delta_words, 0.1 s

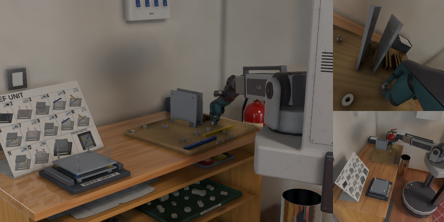R 220 598 2075, -14 99 -7, -40 0 92, 0, tips 15 36 122, 16 63 122, 7 32 72, -8 28 65, -17 31 57. Base. Camera 627, 0 25 97, 100 1 0

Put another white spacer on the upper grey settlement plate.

R up 35t503513495i502488497m500501498r500501498l500500500 B500500500
